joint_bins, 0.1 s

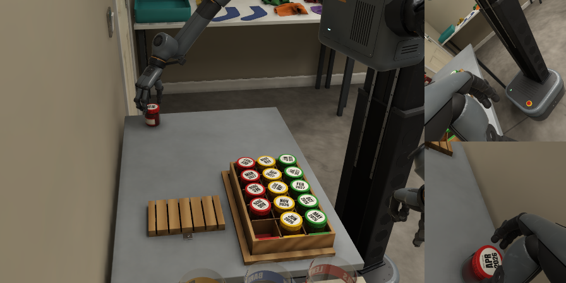R joints 53 76 -104 66 4 24 83, 576 -462 86, 0 1 -100, 89 46 1, 63, tips 16 7 124, 27 86 125, 6 86 125, -13 40 66. L joints -26 107 -16 110 140 -59 -125, 262 441 128, 0 0 -100, 30 95 0, 60, tips 16 -8 124, 27 -85 125, 6 -85 125, -13 -40 67. Torso joints 758. Camera 956 889 793, -36 -77 -53, -91 42 0

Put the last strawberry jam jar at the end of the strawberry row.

127 127 129 127 129 128 127 136 128 133 128 127 123 128 128 124 128 128 128 128 128 128 128 128 128 128 128 160 128 128 128 128 128 128 128 128 128 128 128 128 128
